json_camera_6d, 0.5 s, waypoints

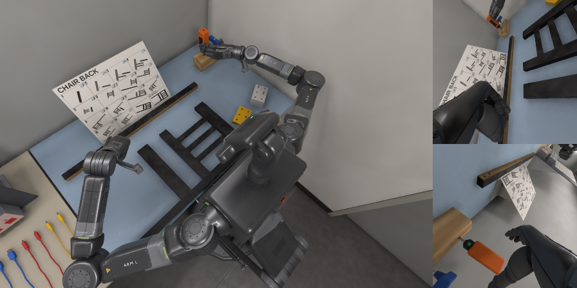R -24 -505 1052, -54 -73 42, -84 51 -20, 96, tips 15 -12 123, 21 106 124, 4 105 125, -12 106 122, -28 101 104. L -367 39 816, -32 36 88, -17 89 -43, 0, tips 21 -44 80, 17 -48 124, 6 -43 75, -10 -40 66, -22 -39 60. Base. Camera 930, 7 -42 -90
{"right": {"position": [-0.024, -0.505, 1.052], "rotation": [0.067, 0.457, 0.887, -0.839, 0.507, -0.198], "gripper": 0.096, "thumb": [0.015, -0.012, 0.123], "index": [0.021, 0.106, 0.124], "middle": [0.004, 0.105, 0.125], "ring": [-0.012, 0.106, 0.122], "little": [-0.028, 0.101, 0.104]}, "left": {"position": [-0.367, 0.039, 0.816], "rotation": [0.932, 0.285, 0.225, -0.169, 0.889, -0.425], "gripper": 0.000, "thumb": [0.021, -0.044, 0.080], "index": [0.017, -0.048, 0.124], "middle": [0.006, -0.043, 0.075], "ring": [-0.010, -0.040, 0.066], "little": [-0.022, -0.039, 0.060]}, "base": [0.000, 0.000, 0.000]}

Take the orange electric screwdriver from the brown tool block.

{"right": {"position": [-0.047, -0.529, 1.081], "rotation": [0.067, 0.457, 0.887, -0.839, 0.507, -0.198], "gripper": 0.067, "thumb": [0.015, 0.005, 0.124], "index": [0.021, 0.090, 0.125], "middle": [0.004, 0.089, 0.125], "ring": [-0.012, 0.089, 0.122], "little": [-0.028, 0.091, 0.108]}, "left": {"position": [-0.367, 0.038, 0.816], "rotation": [0.932, 0.285, 0.225, -0.169, 0.889, -0.425], "gripper": 0.000, "thumb": [0.021, -0.044, 0.080], "index": [0.017, -0.048, 0.125], "middle": [0.006, -0.043, 0.074], "ring": [-0.010, -0.040, 0.066], "little": [-0.022, -0.039, 0.060]}, "base": [0.000, 0.000, 0.000]}
